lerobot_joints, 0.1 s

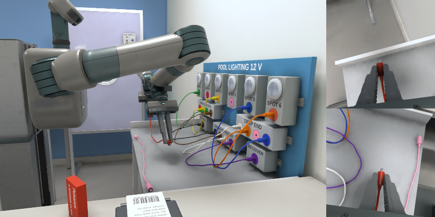R joints 105 16 -112 123 -85 96 7, 460 -141 98, 8 -48 -87, -99 -12 -2, 13. L joints 107 51 -118 134 -102 99 -16, 466 367 99, 9 48 -88, 99 -14 2, 14. Torso joints 646. Base. Camera 259 -982 388, 21 96 -18, 98 -21 0
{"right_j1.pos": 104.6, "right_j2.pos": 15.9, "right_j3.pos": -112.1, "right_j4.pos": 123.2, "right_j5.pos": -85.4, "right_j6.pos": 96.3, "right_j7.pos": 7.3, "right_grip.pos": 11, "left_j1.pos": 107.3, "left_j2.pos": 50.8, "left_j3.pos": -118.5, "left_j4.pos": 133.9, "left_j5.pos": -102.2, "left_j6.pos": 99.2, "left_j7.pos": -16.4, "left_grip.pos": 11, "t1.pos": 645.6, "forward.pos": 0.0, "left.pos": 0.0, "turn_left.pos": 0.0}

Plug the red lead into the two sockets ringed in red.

{"right_j1.pos": 108.3, "right_j2.pos": 12.9, "right_j3.pos": -108.2, "right_j4.pos": 120.8, "right_j5.pos": -86.1, "right_j6.pos": 96.9, "right_j7.pos": -3.5, "right_grip.pos": 0, "left_j1.pos": 112.6, "left_j2.pos": 54.2, "left_j3.pos": -116.1, "left_j4.pos": 135.8, "left_j5.pos": -103.2, "left_j6.pos": 97.9, "left_j7.pos": -30.3, "left_grip.pos": 0, "t1.pos": 645.5, "forward.pos": 0.0, "left.pos": 0.0, "turn_left.pos": 0.0}
